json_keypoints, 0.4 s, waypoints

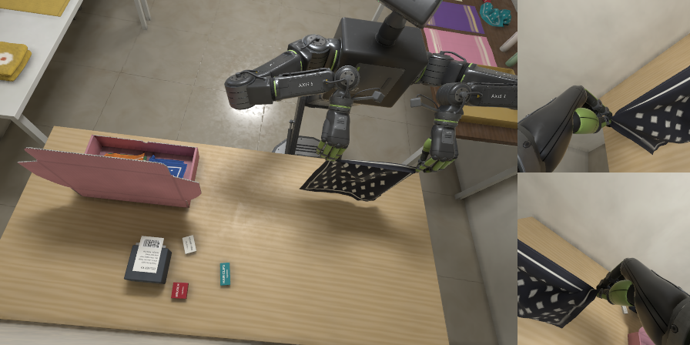R 409 -152 346, 23 -1 -97, 97 -2 23, 0, tips 15 44 125, 21 54 127, 4 49 126, -13 47 121, -28 49 109. L 412 132 345, 23 0 -97, -97 0 -23, 0, tips 17 -45 125, 24 -54 127, 4 -47 125, -13 -47 122, -27 -49 110. Base. Camera 841 -415 1082, -43 6 -90, -7 99 10
{"right": {"points": [380.9, -150.8, 463.2, 399.2, -151.7, 344.2, 418.6, -152.1, 348.8], "thumb": [15.4, 44.1, 125.1], "index": [20.7, 54.4, 126.8], "middle": [4.0, 48.8, 126.2], "ring": [-12.7, 47.1, 121.2], "little": [-27.8, 49.2, 109.4]}, "left": {"points": [383.5, 131.6, 461.3, 401.9, 131.7, 342.3, 421.3, 131.6, 347.0], "thumb": [16.8, -44.6, 124.6], "index": [23.5, -54.2, 126.8], "middle": [3.9, -47.2, 124.5], "ring": [-12.6, -47.2, 121.9], "little": [-27.2, -49.0, 109.7]}, "base": [0.0, 0.0, 0.000]}

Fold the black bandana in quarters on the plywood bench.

{"right": {"points": [392.0, -150.3, 423.5, 409.1, -151.0, 304.3, 428.6, -151.4, 308.7], "thumb": [16.7, 62.4, 118.6], "index": [19.8, 40.6, 122.1], "middle": [4.7, 42.0, 122.6], "ring": [-12.7, 46.9, 121.2], "little": [-27.8, 49.1, 109.4]}, "left": {"points": [394.5, 132.1, 421.5, 411.8, 132.4, 302.4, 431.3, 132.4, 306.9], "thumb": [17.3, -64.6, 116.1], "index": [19.4, -38.2, 121.2], "middle": [4.7, -43.1, 122.6], "ring": [-12.6, -47.1, 121.9], "little": [-27.1, -50.0, 109.6]}, "base": [-0.2, -0.2, 0.000]}
